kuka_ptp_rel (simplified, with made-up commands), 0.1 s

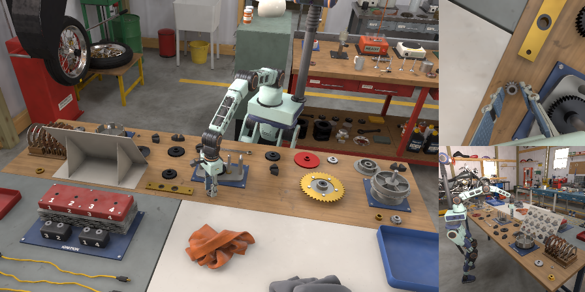R joints 1 66 4 51 -5 63 32, 700 1 35, 0 -1 -100, -50 -87 1, 42. Torso joints 375. Base. Camera 1726 580 1111, -72 -38 -58, -48 87 3

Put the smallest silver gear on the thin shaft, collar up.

GRIP(1.6)
